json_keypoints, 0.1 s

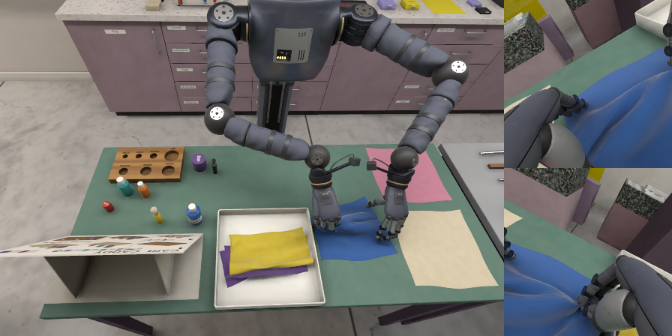R 633 94 60, 11 25 -96, 99 -1 11, 0, tips 12 46 122, 21 53 126, 4 56 126, -13 47 121, -28 49 109. L 618 247 28, 3 -19 -98, -100 1 -3, 96, tips 15 12 123, 21 -102 125, 3 -106 126, -13 -107 122, -28 -104 102. Base. Camera 978 -198 826, -59 6 -80, 6 100 3
{"right": {"points": [620.8, 63.9, 175.5, 623.5, 93.8, 58.9, 643.4, 93.6, 61.0], "thumb": [12.1, 46.0, 122.0], "index": [20.8, 52.8, 125.6], "middle": [4.0, 55.8, 126.0], "ring": [-12.9, 47.3, 121.1], "little": [-27.6, 49.5, 109.3]}, "left": {"points": [614.3, 269.9, 146.0, 560.2, 247.9, 26.2, 676.1, 246.6, 30.2], "thumb": [14.8, 11.9, 123.1], "index": [21.2, -101.9, 125.4], "middle": [3.5, -106.4, 125.7], "ring": [-12.8, -106.6, 121.6], "little": [-27.9, -104.2, 102.3]}, "base": [0.0, 0.0, 0.000]}

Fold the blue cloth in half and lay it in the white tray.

{"right": {"points": [620.8, 64.0, 175.7, 623.5, 93.9, 59.1, 643.4, 93.7, 61.2], "thumb": [17.0, 57.3, 117.6], "index": [19.7, 42.9, 121.4], "middle": [4.7, 48.3, 122.5], "little": [-27.7, 49.4, 109.3]}, "left": {"points": [613.5, 269.8, 141.8, 559.4, 247.8, 21.9, 675.3, 246.6, 26.0], "thumb": [14.9, 12.1, 123.2], "index": [21.3, -105.6, 124.1], "middle": [3.5, -106.6, 125.7], "ring": [-12.7, -106.6, 121.7], "little": [-27.8, -104.5, 102.3]}}
